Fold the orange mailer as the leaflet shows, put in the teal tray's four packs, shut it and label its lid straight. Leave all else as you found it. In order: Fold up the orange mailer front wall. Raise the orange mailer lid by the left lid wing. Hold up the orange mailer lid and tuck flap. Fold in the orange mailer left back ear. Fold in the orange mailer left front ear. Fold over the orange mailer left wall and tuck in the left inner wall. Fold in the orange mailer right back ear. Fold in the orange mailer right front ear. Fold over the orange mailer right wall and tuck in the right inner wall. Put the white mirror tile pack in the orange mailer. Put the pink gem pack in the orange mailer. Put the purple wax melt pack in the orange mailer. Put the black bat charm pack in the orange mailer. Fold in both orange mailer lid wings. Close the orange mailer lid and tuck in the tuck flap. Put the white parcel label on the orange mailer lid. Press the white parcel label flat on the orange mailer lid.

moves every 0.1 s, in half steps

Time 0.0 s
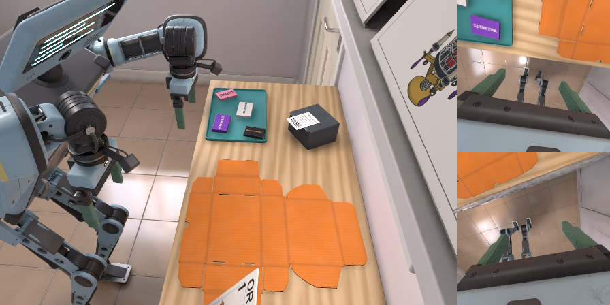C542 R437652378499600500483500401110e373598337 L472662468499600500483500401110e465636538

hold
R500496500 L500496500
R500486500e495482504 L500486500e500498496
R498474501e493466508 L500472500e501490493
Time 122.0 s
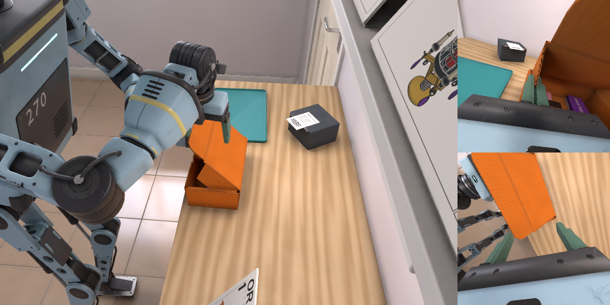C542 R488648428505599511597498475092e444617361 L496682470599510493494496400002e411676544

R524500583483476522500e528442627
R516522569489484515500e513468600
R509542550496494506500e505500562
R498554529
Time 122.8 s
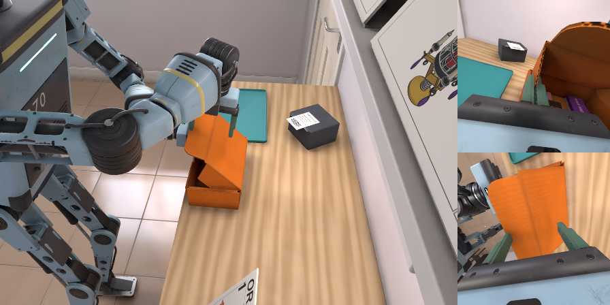C542 R488661445488599501598512488092e448616384 L497682471599510494494495400002e411676544

R500554500501502508500
R508552499502502510500
R514550497502502510503
R520544496501502508500
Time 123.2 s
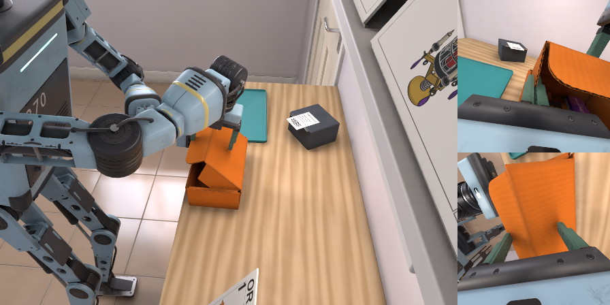C542 R488671446478598503597522488094e447621388 L497682471599510494494496400002e411676544

R522538496502500506479
R522528496
R517526495499502498500
R509524496
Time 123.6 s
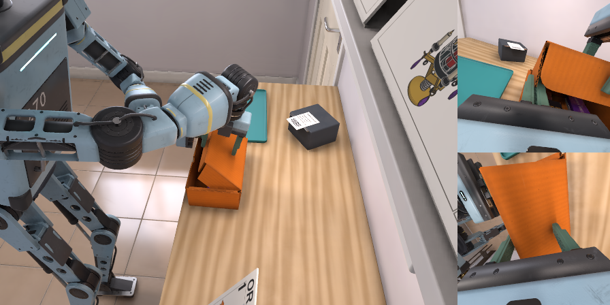C542 R493675445477597503597523488074e446621393 L496683471599510494494496400002e411676544

hold
hold
hold
R499510498 L497496499498502501514
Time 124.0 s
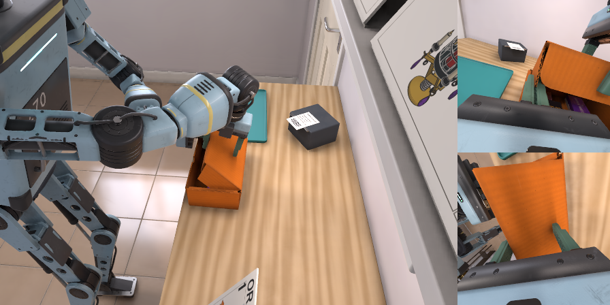C542 R493676445477597503597523488074e446621394 L496683471599509494494496400002e411676544

R499506498 L492498501498502501509
L471498503
L448496503e479500517
L429494506e470502522
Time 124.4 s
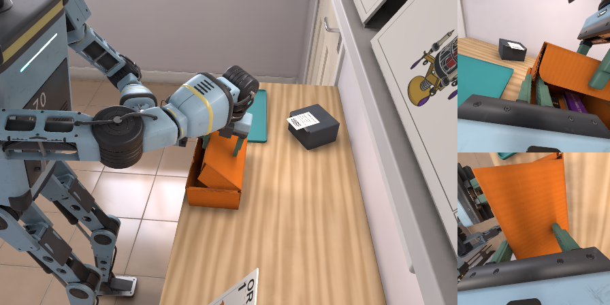C542 R493676445477597503597523488074e446621394 L490682471599510493493495400011e408676546

R499508498500502500500 L428492513e465502525
R497514499500500489500 L449490535e468488540
R496522500498498479500 L483484556506502500506e484468558
R494526500497498475500e498512451 L531476557535510501500e519444566
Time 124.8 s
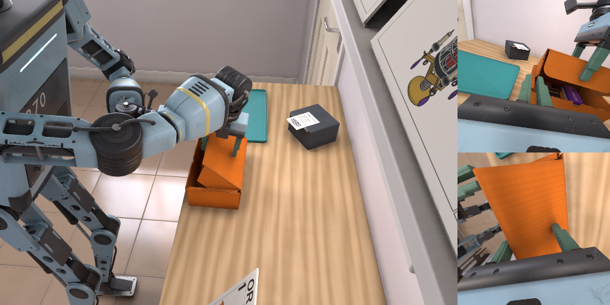C542 R493677445486599502598514489074e447623389 L479679478599510492492497400015e402673555

R493526498497498475504 L567470545564520505509e554426561
R491526499498500479500 L588464532578526506500e571416550
R491524499500500483503 L593468524582526507507e574414535
R489524500501500491500 L594466521584526506500
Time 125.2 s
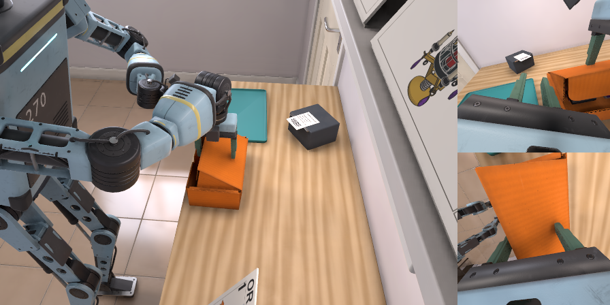C542 R491681445504600499599496490083e446625381 L496672486596520483475547416031e415656566

R487524501501500497500 L595468523585528508507
R489520500 L599474523585528508500
R491514499501502504516 L604482519578526506500
R483510500502502510500 L609508509556518506500e562456467
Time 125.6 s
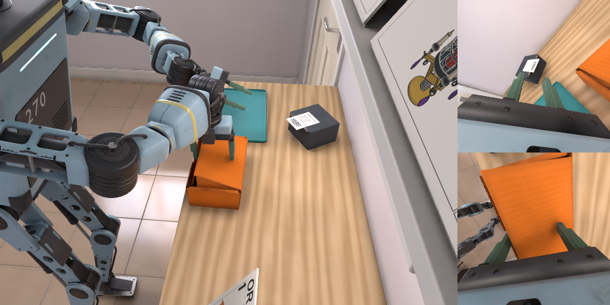C542 R489683446506600499599494490097e446626379 L518666491592536482460584464038e429639567

R476508499502500516500 L611532499534510504500e558482451
R474514499503500525500 L594542493516506502500
R477520501503500529500 L565538492504502500503
R486514501502500521500 L533522496
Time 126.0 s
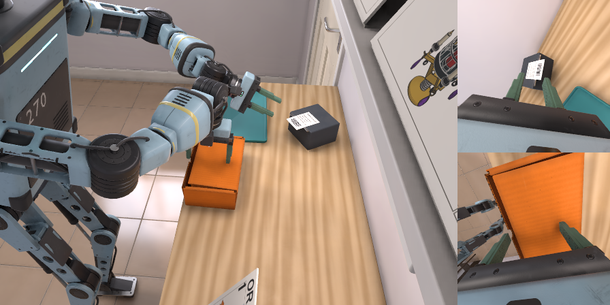C542 R485685446493600501599507490100e446628381 L539673490590540483457588480041e439638557

R492508501502500510500 L508510499500500500495
L497504499
hold
hold
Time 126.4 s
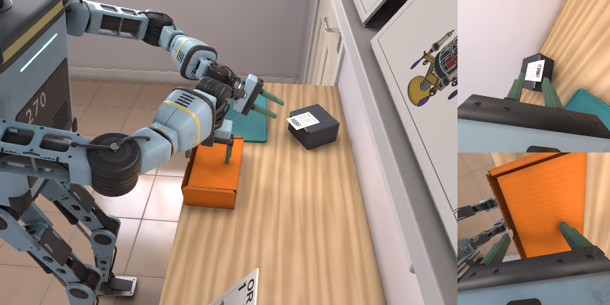C542 R485685446490599501599510490100e445628382 L539674490590540483457588480036e440639556

hold
R499482498501500504503 L511522500506500487495
R503458497501500504480 L523540498511500474488
R517454489 L528544495511500474500
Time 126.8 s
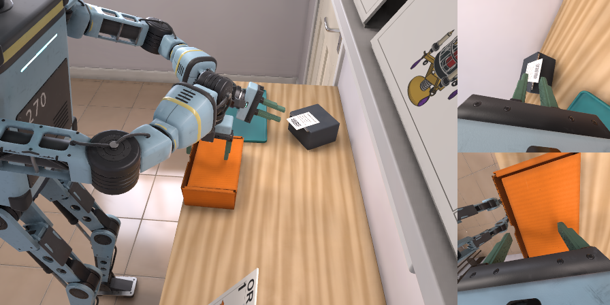C542 R485679446489599502599511490086e446626381 L543680490594530485468593485024e439644553

R526464483500502500466 L530534495509500479492
R531478479 L530524495504500488500
R532486479499500498473 L528512495500500496484
R532490479 L518502497
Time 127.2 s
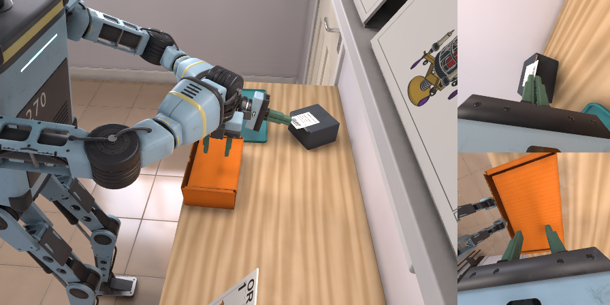C542 R492674441490599502599510489040e447622381 L549683489596523485475596488001e440650545

R531490479
R521494488 L503510501501500502500
hold
hold
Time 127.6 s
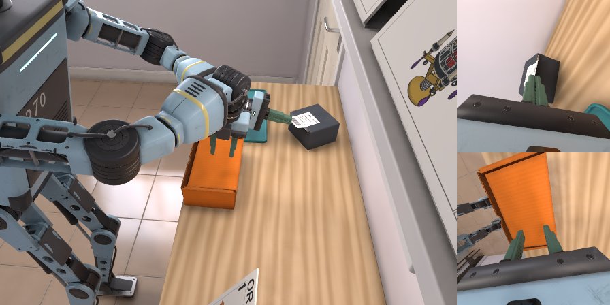C542 R495673439490599502599510489039e447621382 L549683489596522485476596488000e440650545

hold
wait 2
R504504500
hold
hold
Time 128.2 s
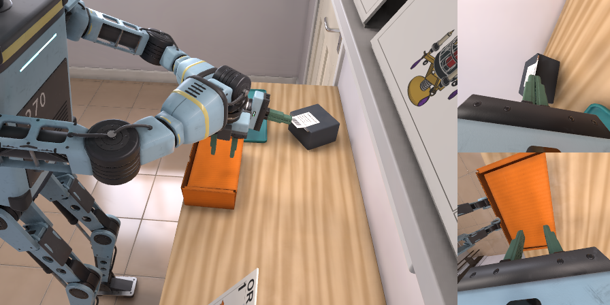C542 R496673439490599502599510489039e447621383 L549683489596522485476596488000e440650545

hold
R515496490499500498480 L487502494
R528490483499500498461 L468496489
R531486479 L443482490e484488536
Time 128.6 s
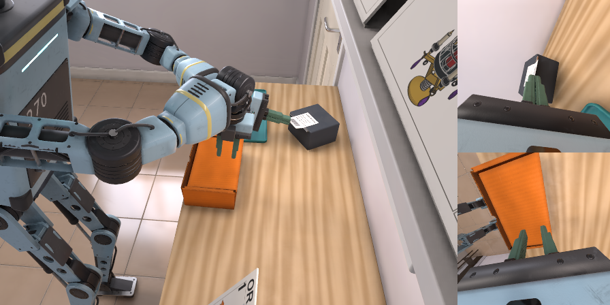C542 R499673437490600501599510489021e447620383 L546683487596523485475596488000e439650546

R525488482501500497500 L429464504
R515492490 L415452514
L402450519
R502502499 L393446512500504500500
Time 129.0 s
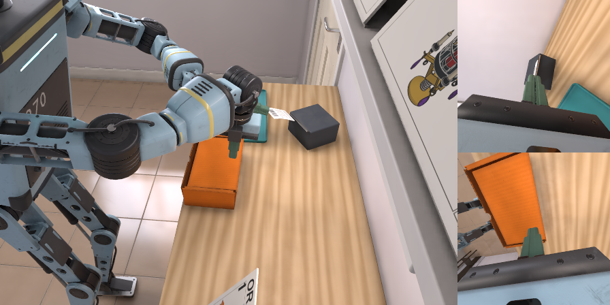C542 R502671434491600502599509489000e447618384 L528673490596524486475596488000e432646559

L387450497501510497500e461474558
L391464463500518496500e473484536
R500500500 L401476427500526496500
L410488402502532493500
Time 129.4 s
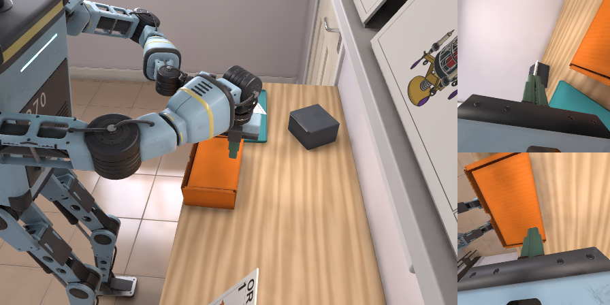C542 R502671434492600502599509489000e447618384 L505664482594521473476597492000e426643568

L417498391502534493500
L420502388502536493500e513528467
L422504389500536494500e518526463
L437522394499534498500e517528457
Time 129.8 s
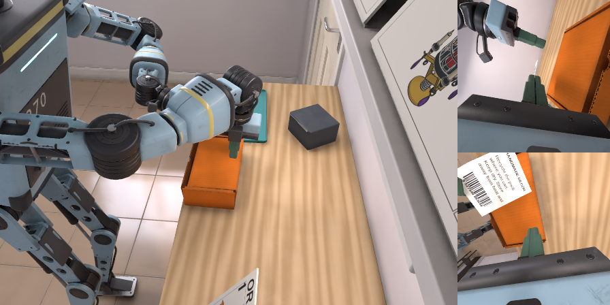C542 R502671434492600502599509489000e447618384 L489664461586517453479598498000e428649561

L458544405501530504500
L492554441502518510500
L519558477501508513500
L520536496501502508500
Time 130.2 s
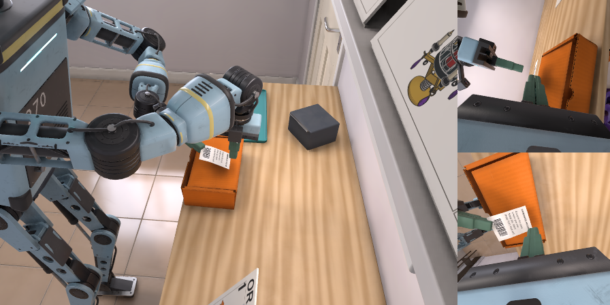C542 R502671434491600502599509489000e447618384 L483674444576521439475597502000e431654553

L507512502
hold
hold
hold
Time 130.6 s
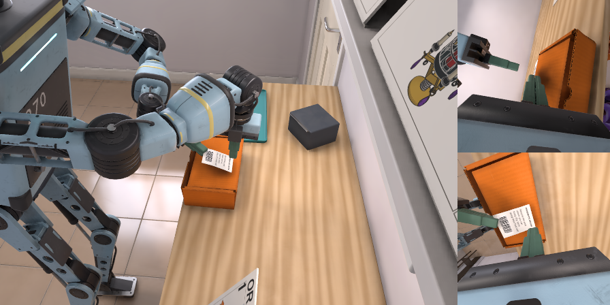C542 R502671434492600502599509489000e447618384 L484677444575523438473596503000e431654553

hold
hold
R498500501
hold
hold
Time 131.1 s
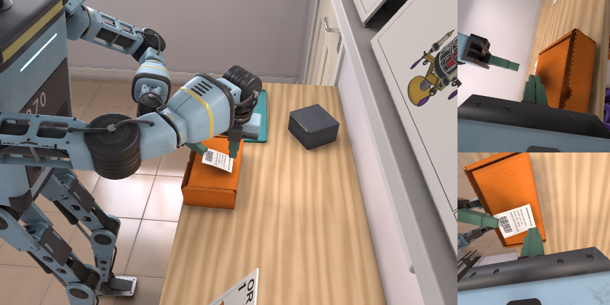C542 R502671434492600502599509489000e447618384 L485677444575523438473596503000e431654553

hold
R495514510 L498512501500502504500
R488530520 L494524500501502508500
R485540523 L493530503502502510500
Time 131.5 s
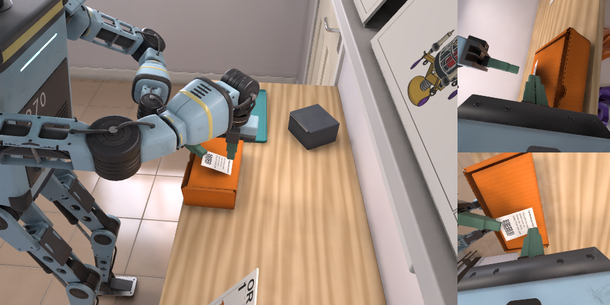C542 R501675437491600502599509489000e447620385 L484680444574526438469595504000e431655553

R486542520 L492524501501504508500
R491544514e497516510 L496514500
R494542507 L498506501501500502500
R496534501
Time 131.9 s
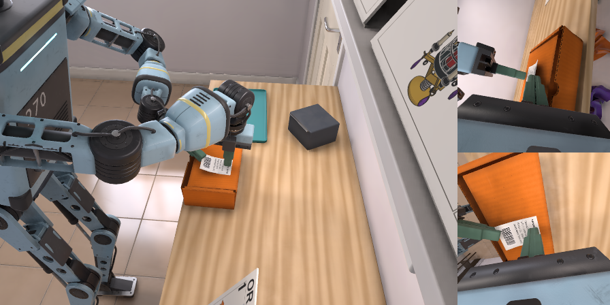C542 R499684440491600502599509489000e446624387 L483683445572529437466594504000e430655554

R498526501
R500512500
hold
R500508500
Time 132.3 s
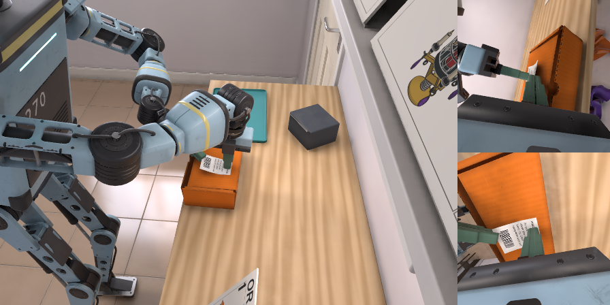C542 R499686440492600502599508489000e446625387 L483683445572529437466594504000e430655554

hold
L500500500500500500514
L500498500500500500508
hold
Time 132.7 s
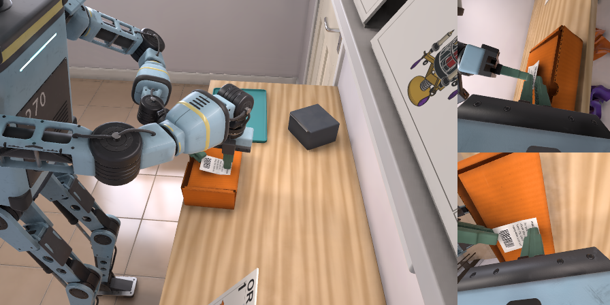C542 R499686440492600502599508489000e446626387 L483683445572529437466594504006e430655554

hold
hold
L496498501
L490496502
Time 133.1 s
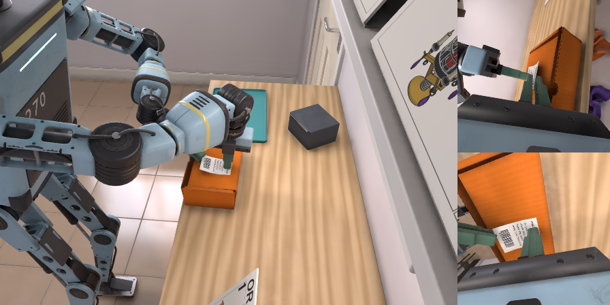C542 R499686440492600502599508489000e446626387 L482682445572529437466594504006e430655554

L482496503
L477492507500500500503e497494510
L476482522
R498504501 L483472543500500500508
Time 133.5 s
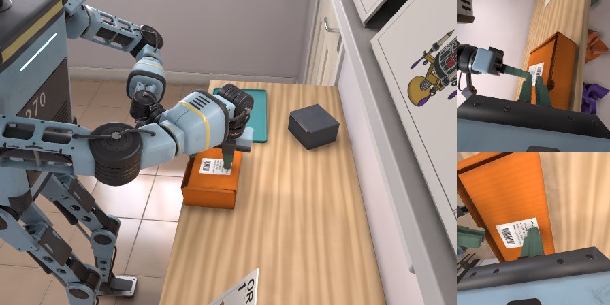C542 R499686440492600502599508489000e446626387 L477679448572529437466594505015e429653557

R487494501 L499460569
R474486504 L515450589500500500509
R465488503 L524444596
R463502504 L523446592500502500504
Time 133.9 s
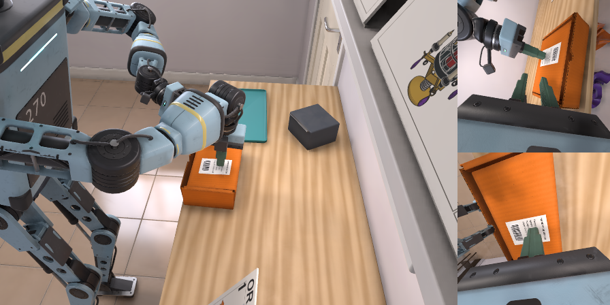C542 R493684440492600502599508489000e446626382 L480668467572529437466594505030e422640572

R475516501 L519456576
R488516503 L516470556
R487500501 L509484529
R479486502
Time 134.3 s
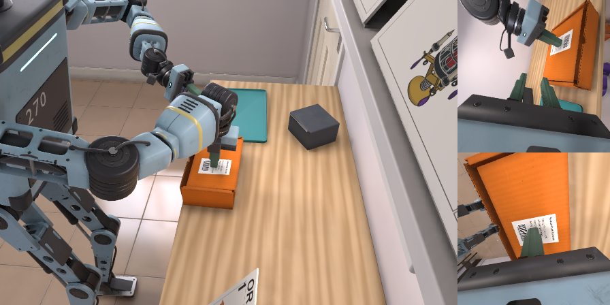C542 R489685441492600502599508489000e445628379 L483663477572529437466594505030e415630581

R471488503
R467500504
R475516503e498506490
R490520502
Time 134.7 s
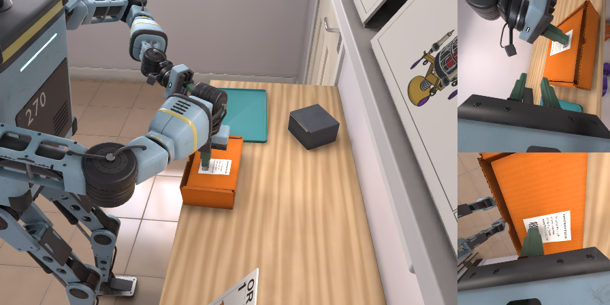C542 R483686441492600502599508489000e445629376 L483663477572529437466594505030e415630581

R498512501
hold
hold
R499484498
R498458494499500503514
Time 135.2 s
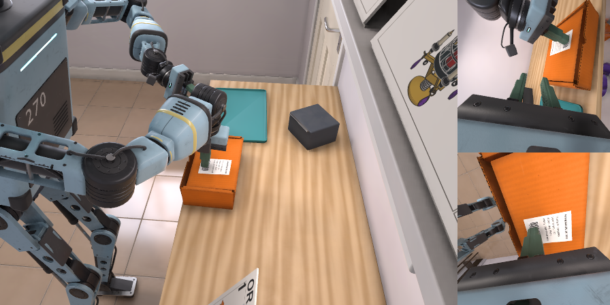C542 R483686441492600502599508489000e445629376 L483663477572529437466594505030e415630581

R492434473500500500511
R480426448500500500527
R473434425
R470444413500500500528
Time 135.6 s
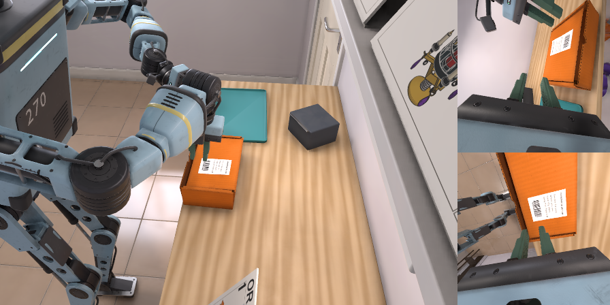C542 R480671431492600501599508489027e444623364 L483663477572529437466594505030e415630581

R469450409e476476411
R468452414499500503509e472474418
R475462430499500503500e473480437
R483472451
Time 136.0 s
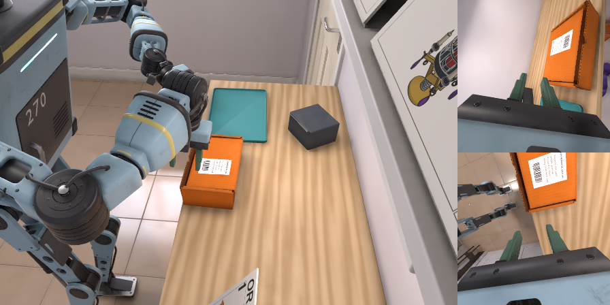C542 R473661413492600501599508489050e438618347 L483662477572529437466594505030e415630581

R490486474
hold
hold
hold
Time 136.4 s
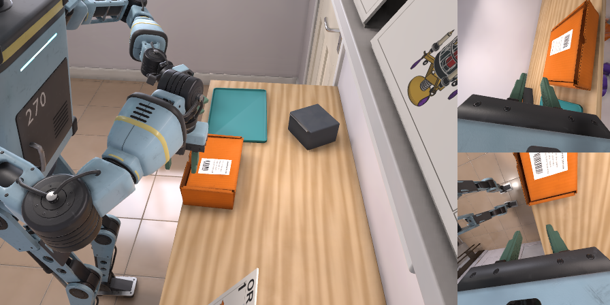C542 R472659410492600501599508489050e437617344 L483663477572529437466594505030e415630581

hold
hold
hold
hold
